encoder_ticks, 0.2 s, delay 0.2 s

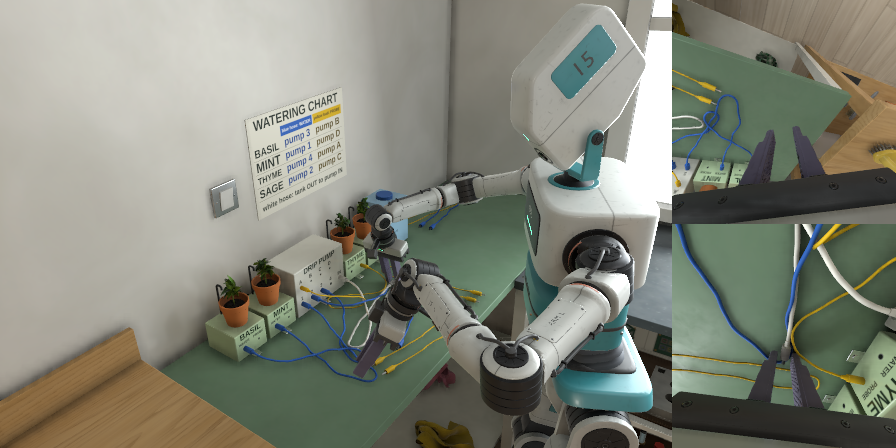R joints 61 40 -69 82 60 -103 152, 484 -330 21, -13 -28 -95, 91 -41 0, 23. L joints 81 58 -85 123 59 -80 67, 497 231 155, 47 0 -88, 1 100 1, 31. Torso joints 400. Base. Camera 329 1154 955, 19 -88 -44, -98 -19 -6
2736,2508,1258,2981,2728,875,3773,23,2975,2707,1085,3449,2723,1143,2807,31,400,0,0,2048

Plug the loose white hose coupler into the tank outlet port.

2743,2474,1258,2958,2722,869,3781,23,2975,2706,1085,3449,2723,1142,2808,31,400,0,0,2048
